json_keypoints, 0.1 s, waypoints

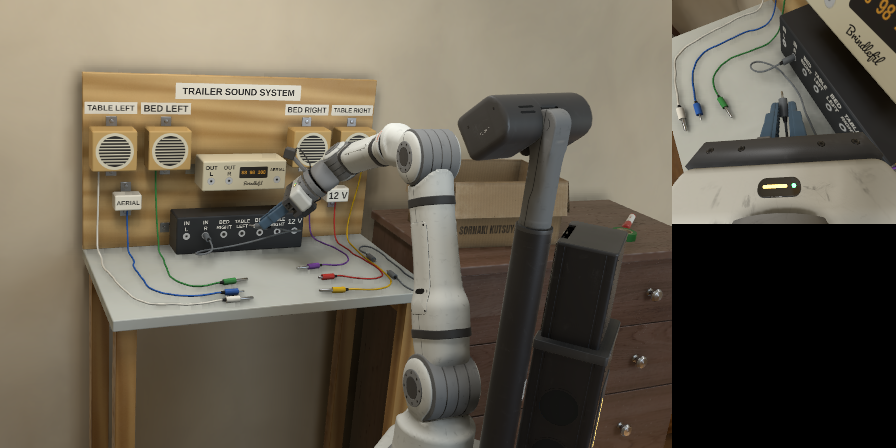R 580 -283 102, 67 25 -70, 40 -92 5, 12. Base. Camera -257 1293 686, 37 -88 -31, -91 -41 9
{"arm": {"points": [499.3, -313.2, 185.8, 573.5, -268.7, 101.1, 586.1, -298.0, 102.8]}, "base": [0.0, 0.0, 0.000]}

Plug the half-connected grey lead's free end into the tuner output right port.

{"arm": {"points": [500.3, -299.1, 194.4, 580.3, -267.5, 110.1, 586.4, -286.7, 111.1]}}
